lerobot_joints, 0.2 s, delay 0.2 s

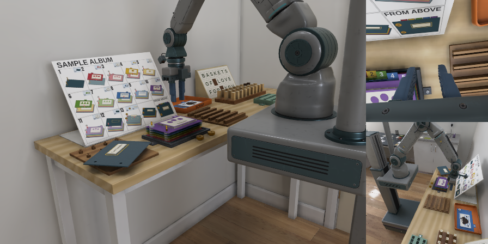R joints 6 35 -2 107 2 39 -4, 548 -62 97, -1 1 -100, -9 -100 -1, 34. Torso joints 510. Base. Camera -169 797 338, 60 -74 -29, -78 -62 -4
{"j1.pos": 5.9, "j2.pos": 34.6, "j3.pos": -1.8, "j4.pos": 107.1, "j5.pos": 2.1, "j6.pos": 38.6, "j7.pos": -3.9, "grip.pos": 31, "t1.pos": 510.0, "forward.pos": 0.0, "left.pos": 0.0, "turn_left.pos": 0.0}

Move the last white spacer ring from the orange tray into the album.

{"j1.pos": 17.1, "j2.pos": 40.3, "j3.pos": -1.9, "j4.pos": 96.1, "j5.pos": 1.9, "j6.pos": 43.7, "j7.pos": -14.8, "grip.pos": 31, "t1.pos": 509.9, "forward.pos": 0.0, "left.pos": 0.0, "turn_left.pos": 0.0}
